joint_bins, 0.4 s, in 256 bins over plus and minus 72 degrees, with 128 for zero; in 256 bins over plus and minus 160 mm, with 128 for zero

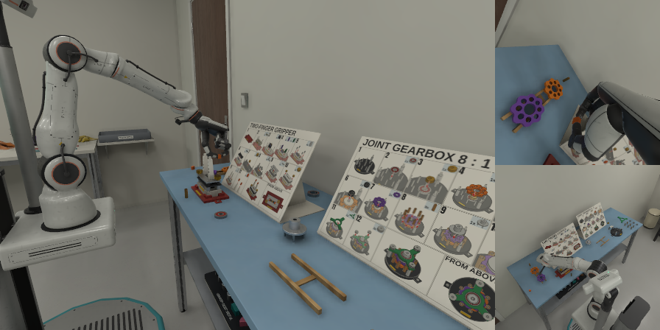R joints -17 4 113 -51 38 21, 634 89 104, 6 -34 -94, 99 16 1, 1, tips 24 51 154, 25 83 156, 9 64 89, -15 61 79, -31 59 72. Torso joints 417. Base. Camera 232 -1001 387, 43 86 -26, 89 -45 -1

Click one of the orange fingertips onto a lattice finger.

132 111 126 133 148 112 1 128 128 128 128 128 128 128 128 128 128 128 128 128 128 128 128 128 128 128
